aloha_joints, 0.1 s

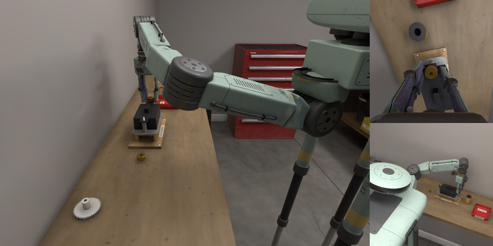R joints -18 105 76 87 -105 -104 29, 703 -244 120, 0 0 -100, -98 19 0, 34. Torso joints 610. Base. Camera 570 534 406, 0 -89 -46, -100 0 1
[-0.318, 1.828, 1.330, 1.512, -1.827, -1.819, 0.504, 0.28, 0.610, 0.000, 0.000, 0.000]

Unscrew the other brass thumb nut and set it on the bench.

[-0.323, 1.850, 1.348, 1.513, -1.846, -1.803, 0.999, 0.28, 0.609, 0.000, 0.000, 0.000]
